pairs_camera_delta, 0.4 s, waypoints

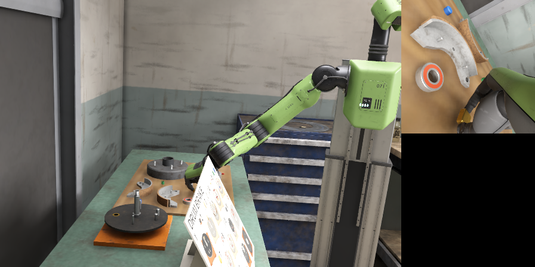R -14 211 1436, 9 75 65, -95 -13 28, 8, tips 15 31 124, 15 64 126, 7 44 65, -10 41 57. Base. Camera 1380, 6 -97 -22

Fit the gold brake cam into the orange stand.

position x=-54 y=-49 z=-21 rotation rx=-5.2 ry=-15.7 rz=+10.7 grip=-8 thumb thumb_x=+1 thumb_y=+10 thumb_z=-2 index index_x=+1 index_y=-10 index_z=-3 middle middle_x=+0 middle_y=+1 middle_z=-2 ring ring_x=+0 ring_y=+1 ring_z=-1 | base forward=+0 left=+0 turn_left=+0.0
